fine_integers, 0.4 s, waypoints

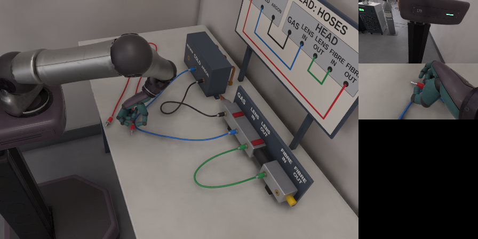R 365 -40 27, -14 -46 -88, -92 38 -5, 14, tips 18 26 106, 17 67 108, 6 44 75, -10 40 67, -21 39 60. Base. Camera 190 -749 874, 31 60 -74, 93 -36 9
36525,-4034,2654,15048,-22696,4371,1428,1758,2632,10601,1718,6743,10759,618,4377,7453,-970,4015,6654,-2135,3899,5991,0,0,0

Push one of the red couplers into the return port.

36479,-4099,2576,15294,-22469,4282,1423,1711,2648,10562,1737,6752,10711,615,4382,7479,-1004,4024,6624,-2078,3884,5941,6,-12,-5
